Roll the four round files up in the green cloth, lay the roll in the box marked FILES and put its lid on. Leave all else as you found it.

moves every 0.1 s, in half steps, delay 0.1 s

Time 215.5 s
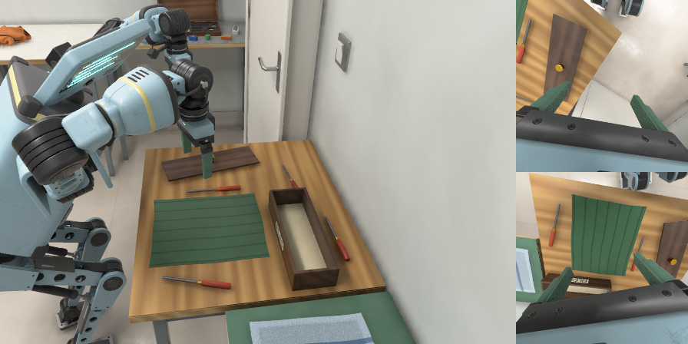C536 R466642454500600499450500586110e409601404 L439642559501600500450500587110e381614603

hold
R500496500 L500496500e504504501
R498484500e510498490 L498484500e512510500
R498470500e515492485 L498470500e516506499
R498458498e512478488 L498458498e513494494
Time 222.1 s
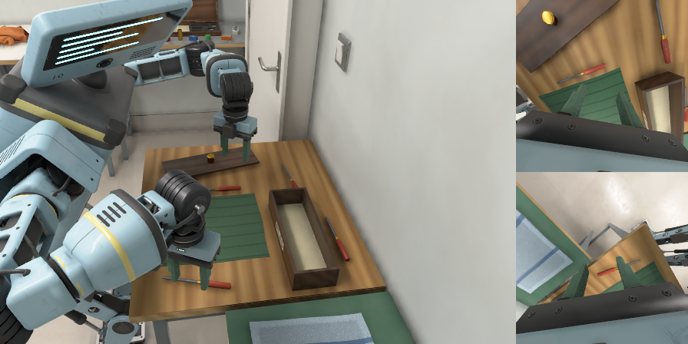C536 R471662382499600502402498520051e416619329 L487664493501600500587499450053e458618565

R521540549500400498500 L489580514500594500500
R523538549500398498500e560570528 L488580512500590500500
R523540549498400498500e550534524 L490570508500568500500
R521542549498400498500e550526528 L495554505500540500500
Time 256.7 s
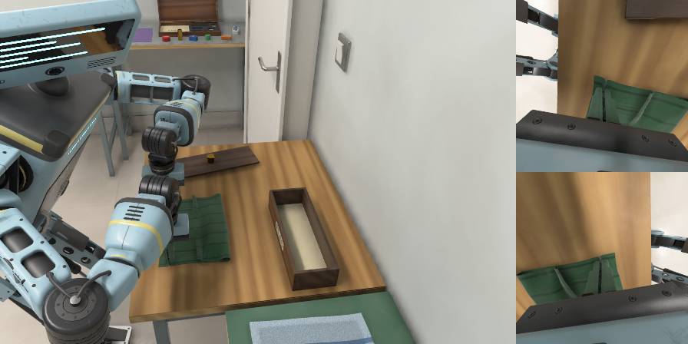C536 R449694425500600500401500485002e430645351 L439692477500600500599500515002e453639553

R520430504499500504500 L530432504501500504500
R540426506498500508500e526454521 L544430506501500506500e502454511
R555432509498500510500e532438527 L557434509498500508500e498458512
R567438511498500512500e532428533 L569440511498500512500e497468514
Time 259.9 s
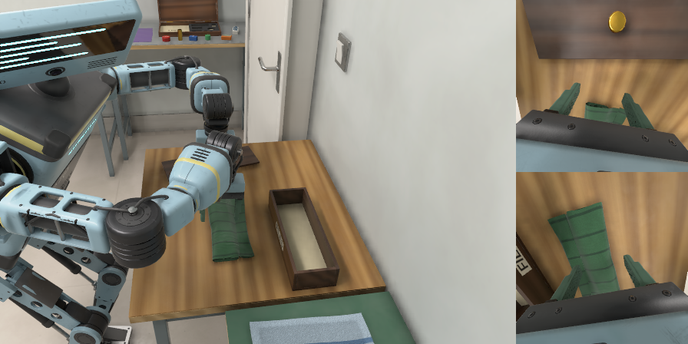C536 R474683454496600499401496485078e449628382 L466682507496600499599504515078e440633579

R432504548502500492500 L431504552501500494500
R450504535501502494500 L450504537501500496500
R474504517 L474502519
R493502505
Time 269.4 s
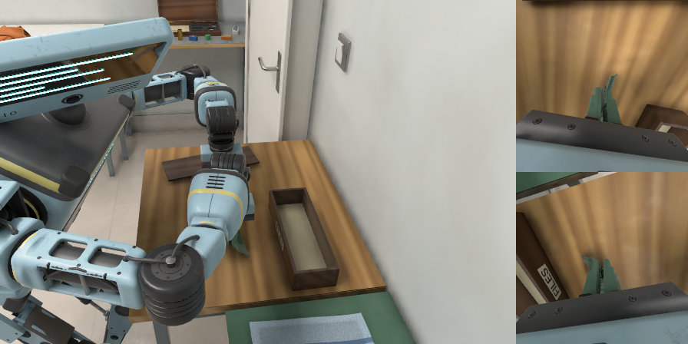C536 R489678428501600500401501484007e470624353 L481676482501600500599499515005e456630553

R578444475501500496500 L578446477501498496500e535472458
R582454475501500496500 L582456475501500496500
R582458475501500494500 L583462473501500496500
R584468476 L585470474501500494500
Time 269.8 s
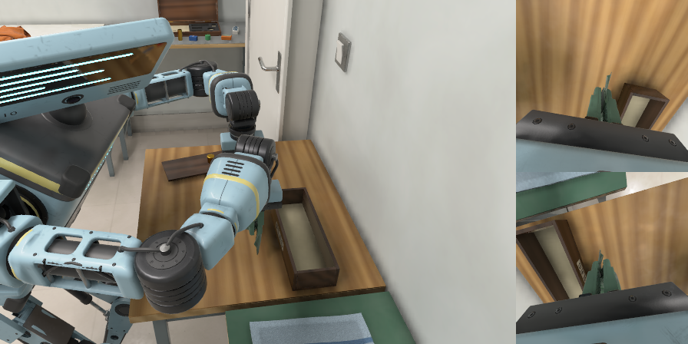C536 R506666423503600501401503484007e470619355 L498665477503600501599497515005e464625543

R585478474501500494500 L585478474
R583488473 L584488476501498494500
R578494475501500494500 L578496477501498494500
R565496480 L565500480499500494500
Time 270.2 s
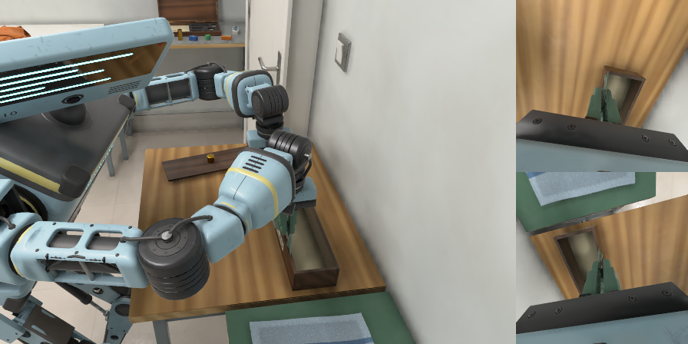C536 R522662418506600501401506484007e470618358 L514661472506600501599494516005e469623534

R550498485 L550500485e512490468
R528498493 L528500493
L508500500500500498500
hold
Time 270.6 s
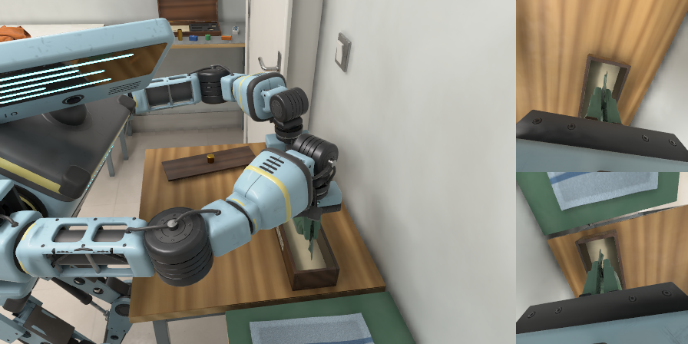C536 R533662415508600501402508484007e471618364 L525661469508600501598492516005e472621527

R498500500500500498500
hold
R500500500
hold
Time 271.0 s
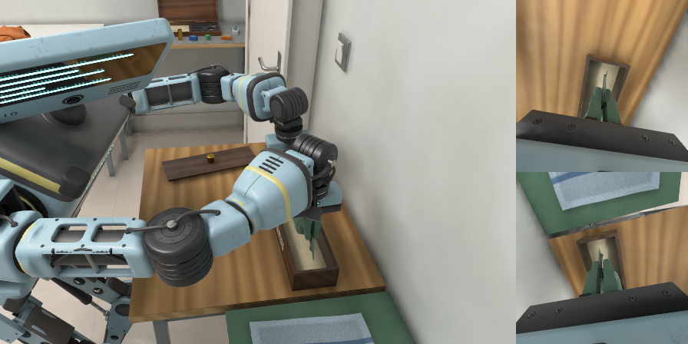C536 R533662415508600502402509484007e471618363 L524661469509600501598491516005e472622527

hold
hold
hold
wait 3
R500518502e500504498 L498518500
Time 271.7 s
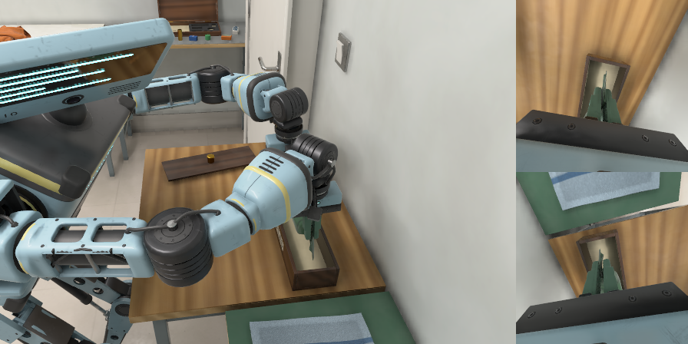C536 R533662415508600502402509484007e471618363 L524661469509600501598491516005e472622527

R498538502e503512496 L498538502
R496556501e498526487 L497556504
R498564502e502532492 L497562504
R504566501500500498500 L502564502500500498500
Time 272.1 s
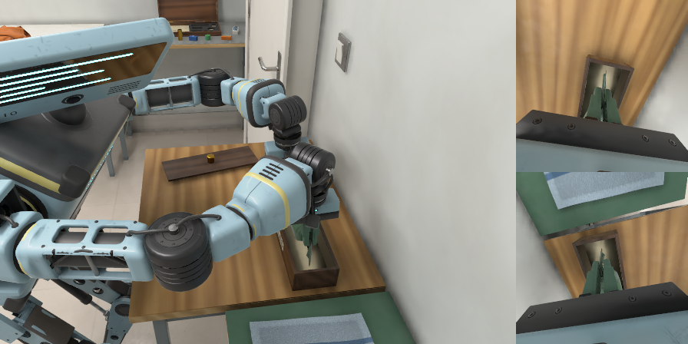C536 R533669415508600501402509484007e471621362 L524668469509600501598491516005e471625528

R510560502501500496500 L507562503501500496500
R518550503501500494500 L518552503501500494500
R524546505502500492500 L524546505502500492500
R526540503502500492500 L526540503502500492500
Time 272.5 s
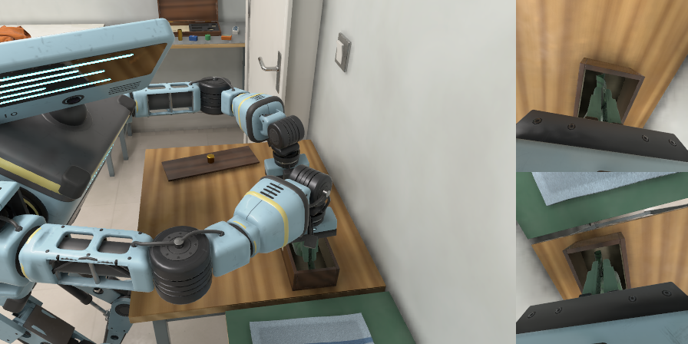C536 R535683416511599502402512484007e472629363 L526682470511599502598489516005e471633528

R524534503502500492500 L522536504502500492500
R520532504501500494500 L518532503501500494500
R516528503499500496518 L516528503501500494518
R508516502 L508516502
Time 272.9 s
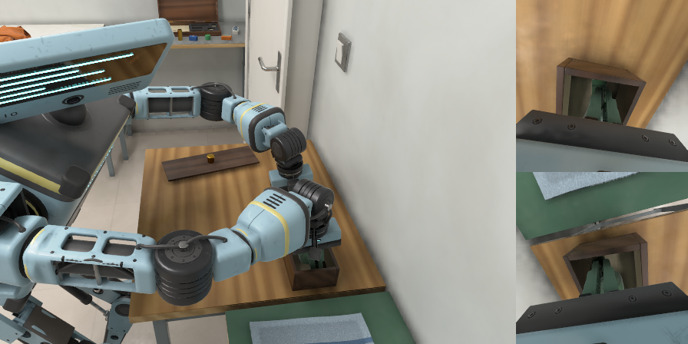C536 R539690417516599503403516484007e472632366 L531689470516599503597484516005e471636527

R500506500500500498500 L500506500
hold
hold
hold
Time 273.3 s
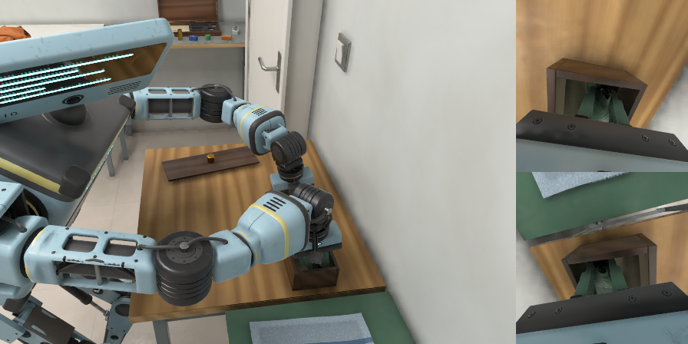C536 R540692417517598503403517485025e472633366 L531691471517598503597483516023e471636527

hold
hold
R494482499 L494480499
R490462500500500502500 L488456498500500502500
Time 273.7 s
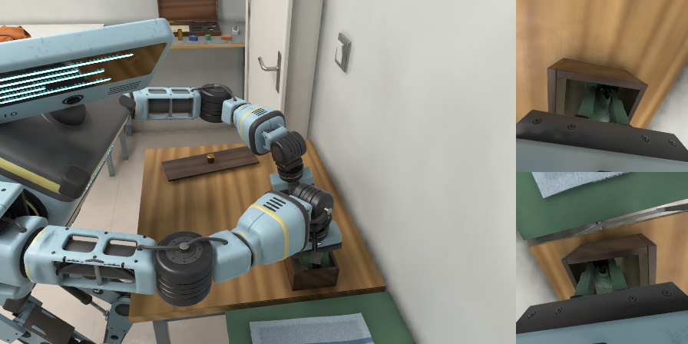C536 R540692417517598503403517484025e472633366 L531691471517599503597483516023e471636527

R486440497499500506500e501462496 L486430499499500506500e501462504
R480430496498500508503 L481420504498498510505e501458504
R462432484498500510500 L460436529498496510500e487468536
R440446474498500512503 L434466556498494510504
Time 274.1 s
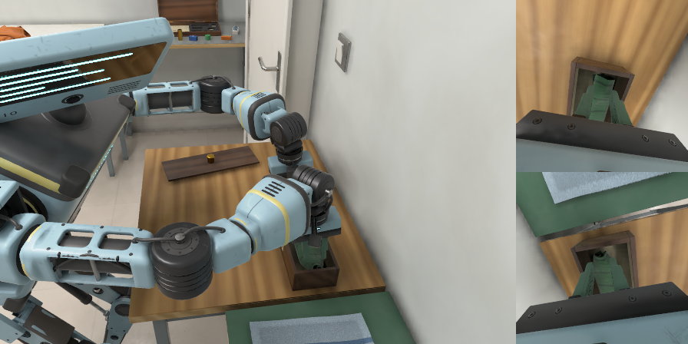C536 R535678415512599502402512484028e471625362 L526675472512599502598488517028e470629531

R424462463500500510500 L422486576498492508500
R412478458500500510504 L419498580497492506505
R407488453498502510500e474494415 L417504580499492504500
R409488454498500508504e472492423 L417504580499492504504
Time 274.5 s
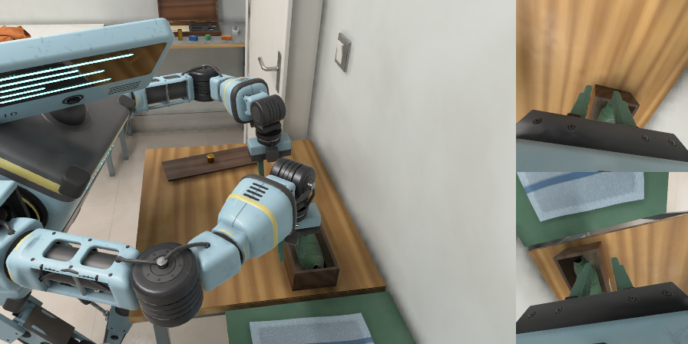C536 R518671407506600501401506485035e467623345 L509674489508600501597492523037e459629550

R409488454498500508500e468496424 L419504580499492506500
R413490456498500508500e468500433 L419504580499490506505
R429492466498500508500e473498450 L420504578499490506500e418494567
R450492476 L417502580499492506505
